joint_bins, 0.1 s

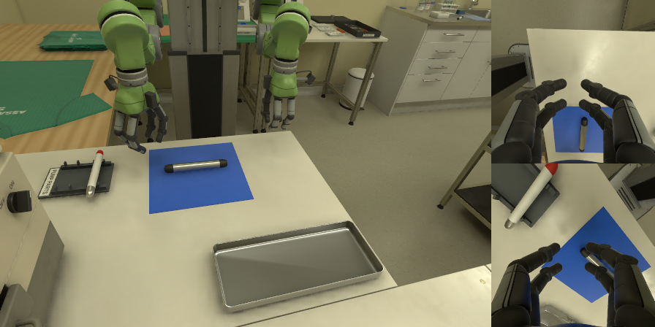R joints 3 -33 93 57 109 161 -32, 441 -215 109, 0 1 -100, -73 68 0, 38, tips 18 -27 147, 18 27 147, -18 27 147, -18 -27 147. L joints -11 -45 96 67 105 165 -64, 397 136 108, 0 0 -100, 100 1 0, 21, tips 18 19 147, 18 -18 146, -18 -18 146, -18 18 146. Torso joints 707. Base. Camera 1051 -143 516, -74 23 -63, 24 97 7

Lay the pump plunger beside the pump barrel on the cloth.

134 129 128 127 125 131 134 77 128 128 128 128 128 128 128 128 128 128 128 128 128 128 128 128 128 128 128 42 128 128 128 128 128 128 128 128 128 128 128 128 128 128 128 128
